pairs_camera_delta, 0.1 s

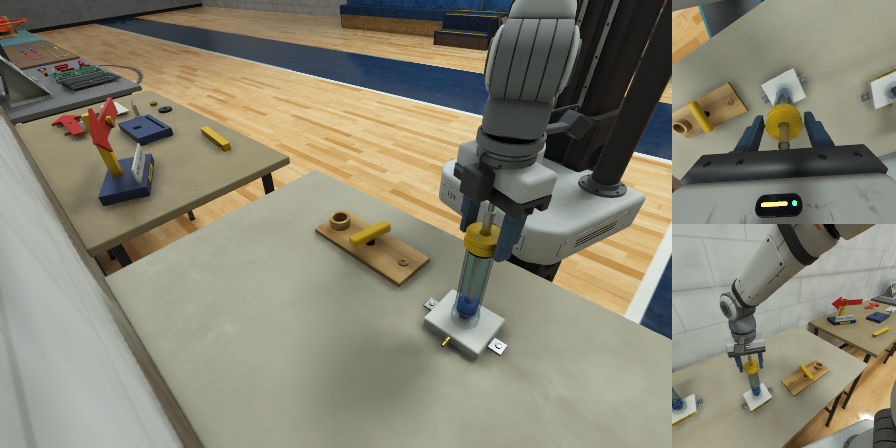R 202 17 481, 6 79 61, 37 55 -75, 58. Base. Camera 519, -7 -79 -61

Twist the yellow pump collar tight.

position x=+0 y=+0 z=+0 rotation rx=+0.3 ry=+3.7 rz=+2.9 grip=-14 | base forward=+0 left=+0 turn_left=+0.0
